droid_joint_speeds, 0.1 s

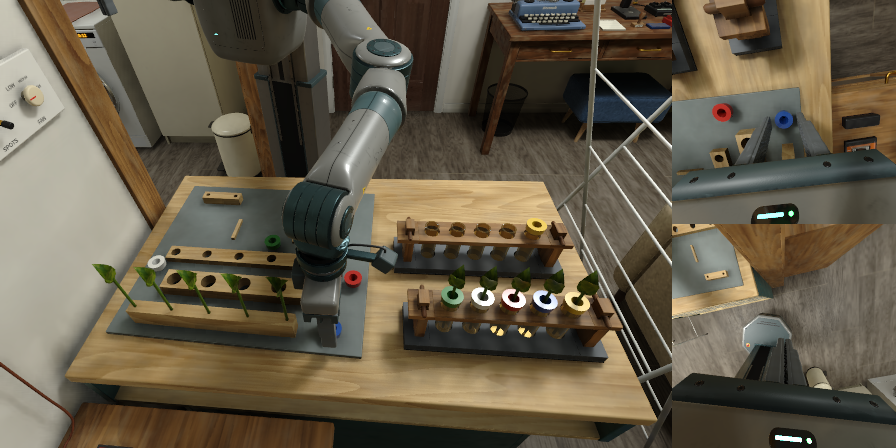R joints 128 38 -86 127 130 -93 92, 373 -141 1260, 0 0 -100, 0 -100 0, 2. L joints 79 46 -79 44 83 -86 -72, 725 574 922, 0 0 -100, 94 35 0, 47. Torso joints 746. Base. Camera 998 744 1485, -62 -33 -71, -43 90 -5

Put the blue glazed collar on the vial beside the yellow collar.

[0.00, 0.00, 0.00, 0.00, 0.00, 0.00, 0.00, 0.95, -0.06, 0.00, 0.02, -0.01, -0.01, 0.05, -0.01, 0.63, 0.000, 0.000, 0.000, 0.00]
